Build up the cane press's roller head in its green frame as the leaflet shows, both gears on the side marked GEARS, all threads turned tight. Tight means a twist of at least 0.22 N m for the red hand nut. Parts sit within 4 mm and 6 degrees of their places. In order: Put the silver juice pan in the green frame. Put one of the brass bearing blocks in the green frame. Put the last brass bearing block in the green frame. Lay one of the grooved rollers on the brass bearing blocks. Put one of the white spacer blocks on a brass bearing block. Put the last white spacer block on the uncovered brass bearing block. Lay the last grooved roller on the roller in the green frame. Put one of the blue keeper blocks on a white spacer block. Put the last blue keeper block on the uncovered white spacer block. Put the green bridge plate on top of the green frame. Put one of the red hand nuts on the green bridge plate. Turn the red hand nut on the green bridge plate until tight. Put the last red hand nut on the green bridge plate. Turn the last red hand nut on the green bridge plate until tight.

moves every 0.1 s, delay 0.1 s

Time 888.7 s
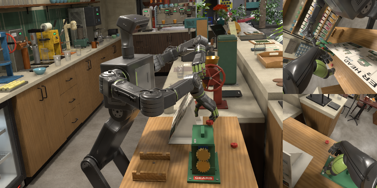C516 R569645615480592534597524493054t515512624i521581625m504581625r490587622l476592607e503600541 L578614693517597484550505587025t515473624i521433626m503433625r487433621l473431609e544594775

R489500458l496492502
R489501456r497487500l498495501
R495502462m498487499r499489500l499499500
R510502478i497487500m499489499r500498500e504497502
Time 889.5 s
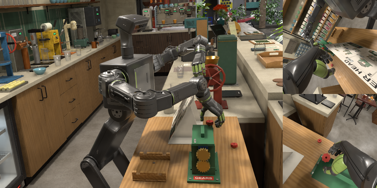C516 R574645605480592534597525492053t515512624i521579625m504580625r487581621l472584609e500599539 L578614693517597485550505587025t515473624i521433626m503433625r487433621l473431609e543594775

R498499545m500501500
R483499523
R475499499
R479499479
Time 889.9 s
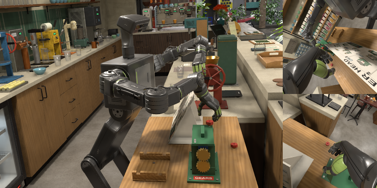C516 R572645620480592533597525491054t515512624i521581625m504581625r487582621l473584609e510598546 L578614694517597484550505587025t515473624i521433626m503433625r487433621l473431609e543594775

R487499468
R490500462
R489501458r498494500l496492502
R489502457r498487500l498496501
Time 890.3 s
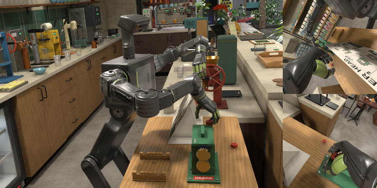C516 R569645609481592534597523493058t515512624i521581625m506590626r488593621l473585609e500599539 L579614694517597484550505587025t515473624i521433626m503433625r487433621l473431609e543594775

R495502463m498487499r500489500l499499500
R510502478i497487500m499489499r500498500
R522500502i499489500m500498500r500501500
R521499531i500498500
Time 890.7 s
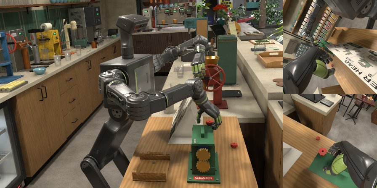C516 R570645596480592534597524491053t515512624i520581625m504579625r488580621l472583609e493599535 L577613692518597485550505587025t515473624i521433626m503433625r487433621l473431609e544594775

R514499550i501501500r500502500
R508499555m500501500
R498499544
R483499523e507497506
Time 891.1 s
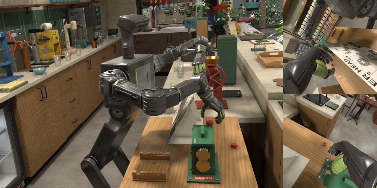C516 R576645617479592534596525491054t515512624i521581625m504581625r488582621l472584609e508599544 L579614694517597484550505587025t515473624i521433626m503433625r487433621l473431609e543594775

R475499500e490498491
R479499479e479499482
R486500468e475501481
R490500462l497495502e474500482
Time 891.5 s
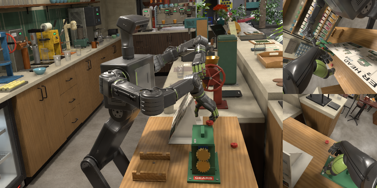C516 R569645616480592534597524492054t515512624i521581625m504581625r488584621l476591607e505598543 L578614693517597484550505587025t515473624i521433626m503433625r487433621l473431609e544594775

R489500458r498494500l498491503e472499482
R489502456r498487500l499495501e473500484
R496502462i499498500m497487499r499489500l499499500
R510502478i496487501m499490499r500498500
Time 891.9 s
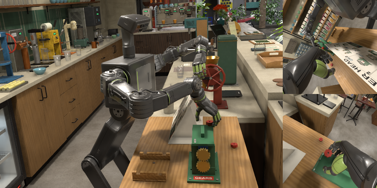C516 R567645600481592534597523492061t515512624i523592624m504584625r488582621l473582609e494598536 L578614693517597484550505587025t515473624i521433626m503433625r487433621l473431609e543594775

R522500503i498490500m500498500r500501500
R521499532i500498500m500501500l500501500
R514499550
R508499554i500502500
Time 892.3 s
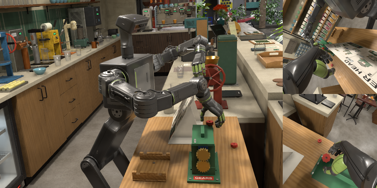C516 R575645608479592534596525491053t515512624i521580625m504581625r488581621l472584609e504598541 L578614693517597484550505587025t515473624i521433626m503433625r487433621l473431609e543593775

R503499543
R500499521
hold
R498499498
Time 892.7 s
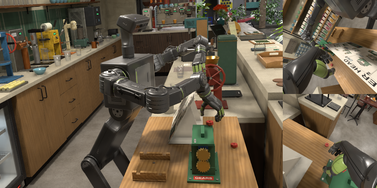C516 R577645620480592533597525491054t515512624i521581625m504581625r488581621l472584609e511598547 L578614693517597484550505587025t515473624i521433626m503433625r487433621l473431609e543593775

hold
R494499501
R482499503
R475499496
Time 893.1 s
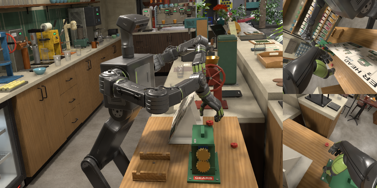C516 R575645620480592534597525491054t515512624i521581625m504581625r488581621l472584609e511598547 L578614693517597484550505587025t515473624i521433626m503433625r487433621l473431609e543593775

R479499481
R487499468
R490500461l497496501
R490501458l497492502
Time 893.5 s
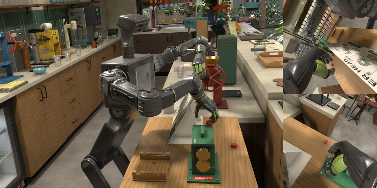C516 R569645613480592534597523493054t515512624i521581625m504581625r490591621l474588608e503599541 L579614694517597484549505587025t515473624i521433626m503433625r487433621l473431609e543593775

R489502456r498487500l499497501
R495502463m498487500r499490500
R510501479i498487501m499490500r500498500l500501500
R523499504i500491500m499498500r500501500e523495512
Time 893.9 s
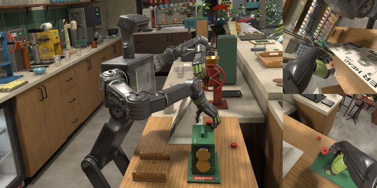C516 R567646597480592534597524492055t515512624i521584625m504581625r487580621l472583610e492599535 L578613692518597485550505587025t515473624i521433626m503433625r487433621l473431609e544593775

R521499532i500498500m500501500e533495519
R514499550i500501500m500502500
R508498554
R498499543
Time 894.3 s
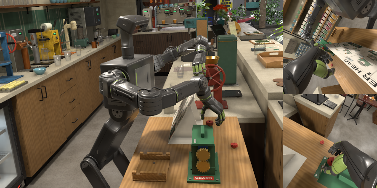C516 R576645611479592534596525491054t515512624i521580625m504581625r488581621l472584610e504598541 L578614693517597484550505587025t515473624i521433626m503433625r487433621l473431609e544594775

R483500523
R475500500
R479500480
R487499468
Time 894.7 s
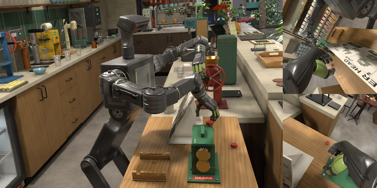C516 R570646619480592534597524491054t515512624i521581625m504581625r488581621l473586609e508598544 L578614693517597484550505587025t515473624i521433626m503433625r487433621l473431609e544594775

R490500462l497496501
R489500458
R489501456r498488500l499496500
R495502463m498487499r499490500l500499500
